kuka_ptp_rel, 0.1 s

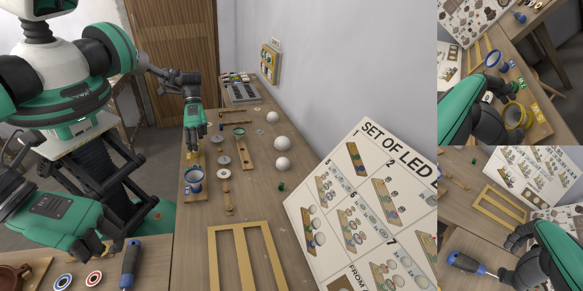R joints 32 43 -1 115 57 -92 -3, 506 -276 956, 1 0 -100, 89 45 1, 32, tips 15 23 124, 24 71 125, 6 70 125, -10 40 66, -22 39 59. L joints 23 52 -21 128 67 -73 -13, 413 146 869, 2 -1 -100, -53 84 -1, 47, tips 14 -14 124, 25 -76 125, 6 -78 125, -10 -43 57, -22 -41 52. Torso joints 225. Base. Camera 797 -351 1297, -40 71 -58, 89 46 -6

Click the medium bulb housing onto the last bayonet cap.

R: GRIP(32.2)
L: PTP_REL {A1 0.07, A2 0.01, A3 0.03, A4 -0.02, A5 0.08, A6 -0.06, A7 0.00}
L: GRIP(54.7)
L: SET_ring({ring_x 0.1, ring_y 0.1, ring_z 2.0})
L: SET_little({little_x 0.4, little_y 0.6, little_z 2.1})
